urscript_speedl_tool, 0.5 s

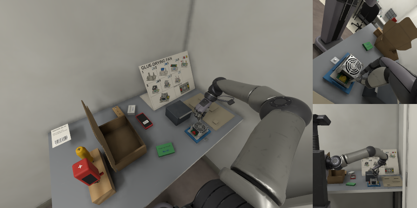R 243 511 415, 10 100 -2, -88 7 -46, 0, tips 13 30 104, 13 50 105, 6 37 61, -8 34 54. Base. Head -27 44. Camera 595, 0 70 72, 100 0 0

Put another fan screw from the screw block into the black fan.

speedl(in_tool([0.000, 0.001, 0.004, 0.00, 0.00, 0.00]), a=5)
rq_move(253)
set_thumb([0.000, 0.000, 0.000])
set_index([0.000, 0.000, 0.000])
set_middle([0.000, 0.000, 0.000])
set_ring([0.000, 0.000, 0.000])
set_base([0.000, 0.000, 0.000])
set_head([0.00, 0.00])
